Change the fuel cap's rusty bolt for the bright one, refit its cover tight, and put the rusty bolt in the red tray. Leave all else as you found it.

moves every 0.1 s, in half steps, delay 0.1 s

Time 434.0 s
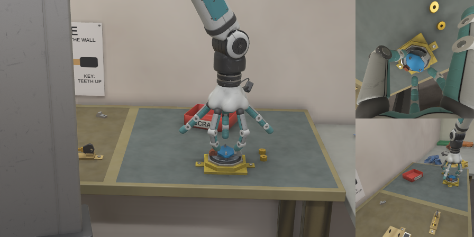C521 R534644595500600500499500400066t500459646i613464629m524533647r476533647l390464632e480501563

hold
R498500499
R498510499
R498520499
R497522501
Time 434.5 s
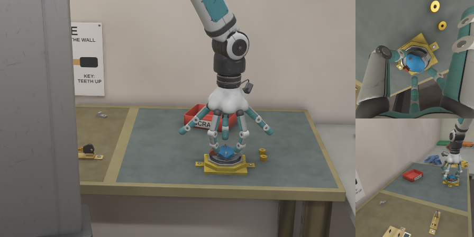C521 R534646595500600500499500400066t500459646i613464629m524533647r476533647l389464631e481501564

R499518502
R500512500
R498506499500502500500
hold
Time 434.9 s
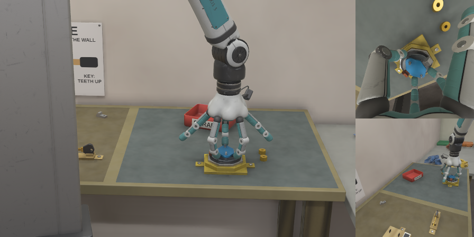C521 R534650595500600500499500400066t500459646i613464629m524533647r476533647l389464631e482504565

hold
Rt500501500m499499500r501499500l498499498
Rt500504500m497496500r503496500
hold
Rt500504500m497496500r503496500
Rt500504500m497496500r503496500
